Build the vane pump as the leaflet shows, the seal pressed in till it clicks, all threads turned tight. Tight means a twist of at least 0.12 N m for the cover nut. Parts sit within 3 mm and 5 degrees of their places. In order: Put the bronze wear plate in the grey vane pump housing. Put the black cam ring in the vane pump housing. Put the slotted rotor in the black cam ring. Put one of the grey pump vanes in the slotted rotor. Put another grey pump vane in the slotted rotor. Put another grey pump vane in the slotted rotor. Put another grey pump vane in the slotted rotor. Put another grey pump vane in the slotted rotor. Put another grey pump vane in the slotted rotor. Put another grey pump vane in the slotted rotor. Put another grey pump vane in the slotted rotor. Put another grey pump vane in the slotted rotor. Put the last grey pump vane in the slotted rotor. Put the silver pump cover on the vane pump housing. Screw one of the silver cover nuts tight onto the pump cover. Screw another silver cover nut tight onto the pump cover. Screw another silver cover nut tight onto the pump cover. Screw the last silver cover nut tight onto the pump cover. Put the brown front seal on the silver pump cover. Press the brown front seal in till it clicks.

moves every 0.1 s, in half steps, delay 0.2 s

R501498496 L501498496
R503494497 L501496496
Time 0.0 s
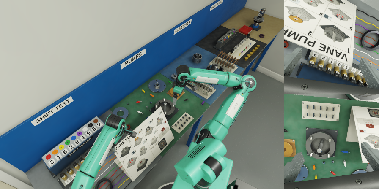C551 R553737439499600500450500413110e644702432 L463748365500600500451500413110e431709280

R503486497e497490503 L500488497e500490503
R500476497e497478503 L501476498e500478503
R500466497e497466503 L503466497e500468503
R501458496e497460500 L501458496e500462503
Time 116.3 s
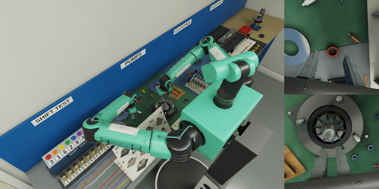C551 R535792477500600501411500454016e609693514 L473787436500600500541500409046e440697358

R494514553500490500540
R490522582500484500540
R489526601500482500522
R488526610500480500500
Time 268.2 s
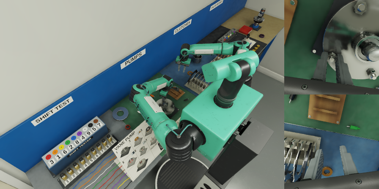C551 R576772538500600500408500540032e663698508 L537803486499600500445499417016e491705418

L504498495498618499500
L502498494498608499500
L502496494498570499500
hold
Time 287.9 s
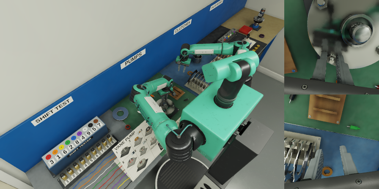C551 R576772538500600500408500540032e663698508 L537804486499600499411499455028e492706418

L500494496
L500476496
L499456497
L499450497
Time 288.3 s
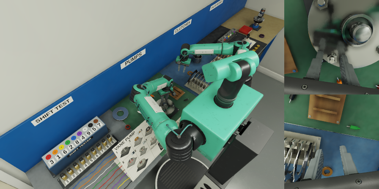C551 R577772538500600500408500540032e663698508 L538803486499600499410499455032e492706418

L500458496
L499474497
hold
hold
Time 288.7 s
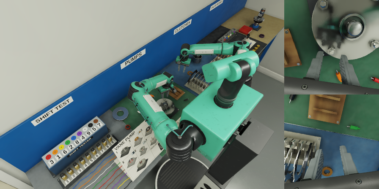C551 R576772538500600500408500540032e663698508 L538794486499600499410499455032e489700418

hold
L480498481500500500524
L457496463
L432500444
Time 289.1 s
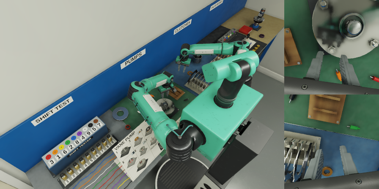C551 R576772538500600500408500540032e663698508 L537794486499600499410499455032e489700418

L419506433e428484454
L413510428e428484449
L412512430
L414514429500500500500
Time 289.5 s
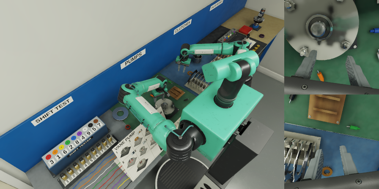C551 R576772538500600500408500540032e663698508 L523794475499600500411499455056e477697411

L414514431
L414514431
L412514430
L412514430
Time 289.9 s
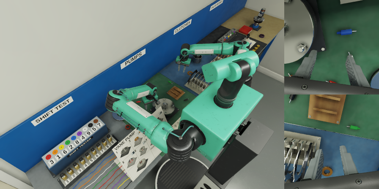C551 R577772538500600500408500540032e663698508 L505798461499600500410499455056e462694398

L414516429e451494429
L414518429e456494428
L414516431e461494430
L415516433e465502427
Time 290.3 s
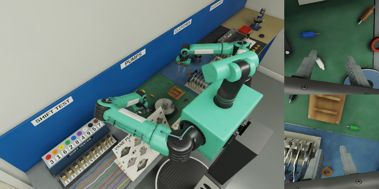C551 R576773538500600500408500540032e663698508 L487801446499600500411499455056e450693383

L420518435e466524417
L437518447e476528432
L454514460
L476508479
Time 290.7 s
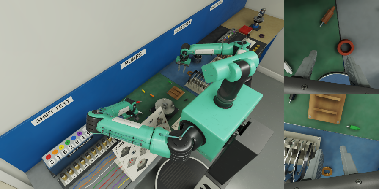C551 R576772538500600500408500540032e663698508 L470805433500600500411499455056e442694366

L491506490
hold
hold
hold
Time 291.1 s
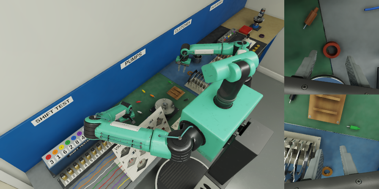C551 R576772538500600500408500540032e663698508 L465807429499600500411499455056e440696360

L498512499
L497528501
L499536502
L500536500
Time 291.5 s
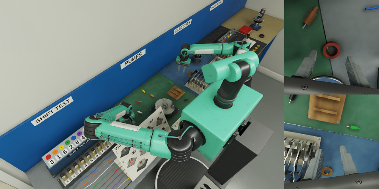C551 R576772538500600500408500540032e663698508 L465809429499600499411499455056e440696360

L501530498
L501524498
L501514498
L501506498
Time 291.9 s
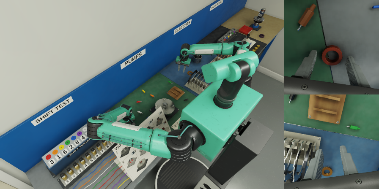C551 R576772538500600500408500540032e663698508 L465816430499600499411499455056e442702362

L499500497
hold
hold
hold
L501498498500500500460
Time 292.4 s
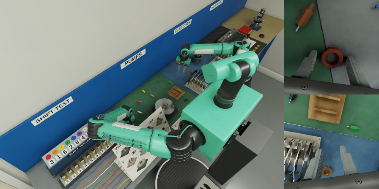C551 R576772538500600500408500540032e663698508 L464818430499600499411499455056e442703363

L501498498500500500460
L501498498500500500460
L501498498502500501490
L501484498502500501490
L500460496500500500490
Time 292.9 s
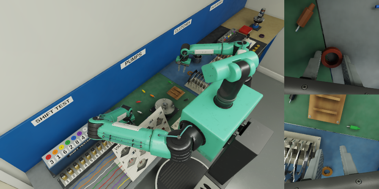C551 R576772538500600500408500540032e663698508 L465818430499600499411499455039e442703363

L503430499
L510408502500498500500
L526398510500494500500
L546404521500490500500e501444518
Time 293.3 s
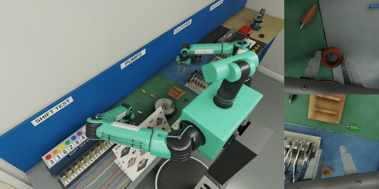C551 R576772538500600500408500540032e663698508 L465810430499600500411499455039e441698361

Re495498502 L561416531500488500500
L574430536498486499500
L584440543501484498500
L590454545501482498500
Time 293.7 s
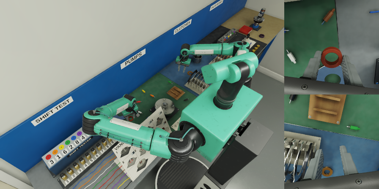C551 R577773538500600500408500540032e663698508 L473791434499600500413499450039e441687363

L592460546500482500500
L593468546500482500500
L595474547500482500500
L596478550501482498500
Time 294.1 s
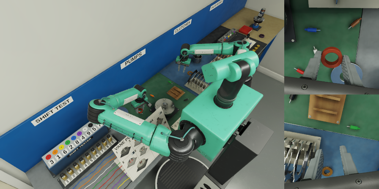C551 R576772538500600500408500540032e663697508 L491780444499600500420499439039e446683376

L596482550503482499500
L597490548502482501500
L597500548502482501500e566512576
L595514547501480498500e570520572
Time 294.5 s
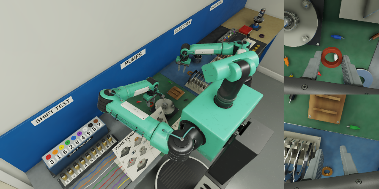C551 R577772538500600500408500540032e663697508 L511776455499600500429499429039e456683392

L586532543501482498500
L572554536501486498500
L551564523502492501500
L526558510502496501500
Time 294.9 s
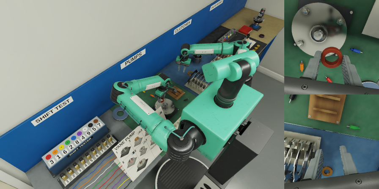C551 R577772538500600500408500540032e663697508 L531779466499600499439499420039e470687407

L508540501
L501520498
hold
hold
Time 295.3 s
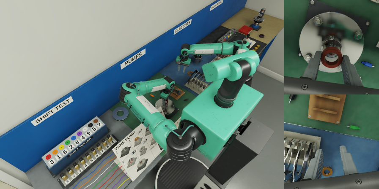C551 R577772538500600500408500540032e663697508 L538791470499600499443499418039e478696412

L499498497
hold
hold
hold
L500500496
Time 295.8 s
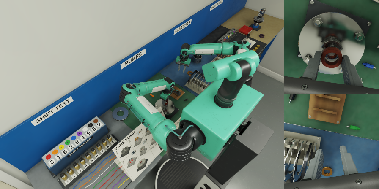C551 R577772538500600500408500540032e663697508 L538792470499600500443499418039e478697412

L499506497
L499514497
L499524497
L501530496
L501522496
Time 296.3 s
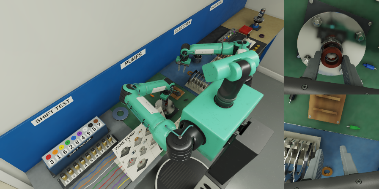C551 R577772538500600500408500540032e663697508 L537794470499600500443499418039e478698412

L501510498
hold
hold
L501498496
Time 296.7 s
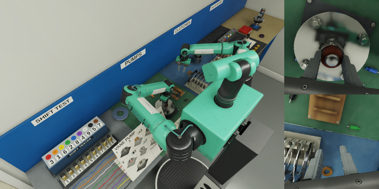C551 R576772538500600500408500540032e663697508 L537798470499600500443499418039e480701412

hold
L501498496500498500511
hold
hold
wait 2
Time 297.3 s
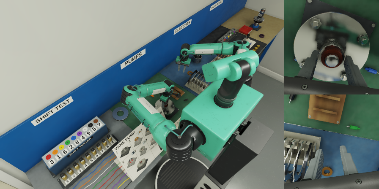C551 R576772538500600500408500540032e663697508 L538798470499600500443499418050e480701412

L499492497
L499486497
L499486497
L499490497
hold
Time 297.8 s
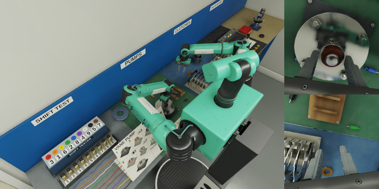C551 R576772538500600500408500540032e663697508 L538797470499600499443499418050e479700412

hold
hold
L500498496500500500479
hold
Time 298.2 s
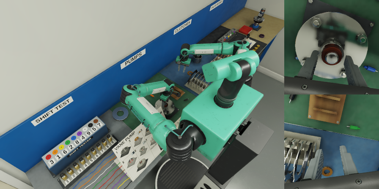C551 R576772538500600500408500540032e663697508 L538796470499600499443499418050e479700412

hold
hold
L501500498
L501502498
L501506498
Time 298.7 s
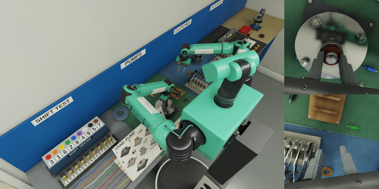C551 R576772538500600500408500540032e663697508 L537796469499600499443499418029e479700412

L499508497
L500512496
L500522496
L500528496
